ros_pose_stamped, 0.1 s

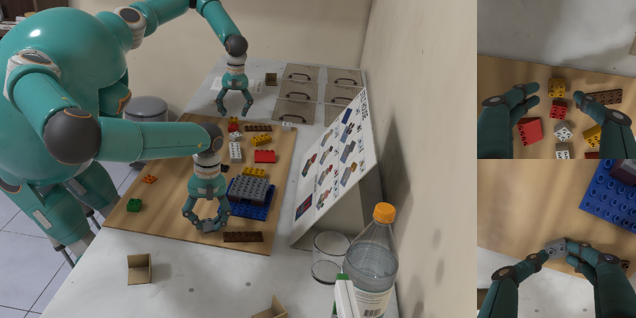R 490 -227 30, 1 -1 -100, 90 43 0, 24, tips 0 -19 144, 12 22 146, -12 22 147. L 409 348 54, 0 1 -100, 99 13 0, 51, tips 0 35 146, 12 -34 146, -12 -34 146. Base. Camera 738 -1040 739, -18 83 -52, 97 24 4
right_pose: {position: {x: 0.4899, y: -0.2274, z: 0.0302}, orientation: {x: 0.532, y: 0.847, z: -0.001, w: 0.005}}
right_gripper: {position: 0.0237}
right_thumb: {thumb_x: 0.0000, thumb_y: -0.0192, thumb_z: 0.1437}
right_index: {index_x: 0.0115, index_y: 0.0215, index_z: 0.1461}
right_middle: {middle_x: -0.0115, middle_y: 0.0216, middle_z: 0.1465}
left_pose: {position: {x: 0.4088, y: 0.3479, z: 0.0543}, orientation: {x: -0.660, y: -0.751, z: -0.003, w: 0.004}}
left_gripper: {position: 0.0513}
left_thumb: {thumb_x: 0.0000, thumb_y: 0.0348, thumb_z: 0.1456}
left_index: {index_x: 0.0115, index_y: -0.0337, index_z: 0.1461}
left_middle: {middle_x: -0.0115, middle_y: -0.0337, middle_z: 0.1461}
base: {forward: 0.0000, left: 0.0000, turn_left: 0.000}

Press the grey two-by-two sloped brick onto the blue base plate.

right_pose: {position: {x: 0.4972, y: -0.2162, z: 0.0453}, orientation: {x: 0.562, y: 0.827, z: -0.001, w: 0.005}}
right_gripper: {position: 0.0091}
right_thumb: {thumb_x: 0.0000, thumb_y: 0.0068, thumb_z: 0.1313}
right_index: {index_x: 0.0115, index_y: -0.0013, index_z: 0.1373}
right_middle: {middle_x: -0.0115, middle_y: -0.0020, middle_z: 0.1369}
left_pose: {position: {x: 0.4087, y: 0.3479, z: 0.0544}, orientation: {x: -0.660, y: -0.751, z: -0.003, w: 0.004}}
left_gripper: {position: 0.0515}
left_thumb: {thumb_x: 0.0000, thumb_y: 0.0347, thumb_z: 0.1456}
left_index: {index_x: 0.0115, index_y: -0.0338, index_z: 0.1461}
left_middle: {middle_x: -0.0115, middle_y: -0.0338, middle_z: 0.1460}
base: {forward: 0.0001, left: 0.0001, turn_left: 0.000}
